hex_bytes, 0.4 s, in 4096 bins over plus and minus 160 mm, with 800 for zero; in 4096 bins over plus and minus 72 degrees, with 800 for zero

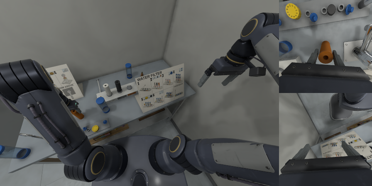R 345 325 296, 0 100 0, -100 0 -7, 110. L -468 632 291, 0 100 0, -98 0 -18, 48. Base. Camera 719, 0 80 59, 100 0 0

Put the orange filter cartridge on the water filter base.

8008008008008008000007FA7F6748800800800AFE800800800
